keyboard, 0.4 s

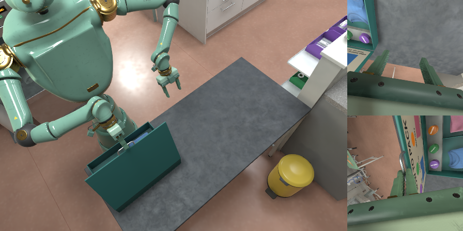R -285 985 434, 36 82 -44, -52 57 64, 6. L -84 1095 793, 24 93 -29, 78 0 62, 69. Base. Camera 1398, -6 86 50, 100 8 0

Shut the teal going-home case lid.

R> a8 f4 w10 x1
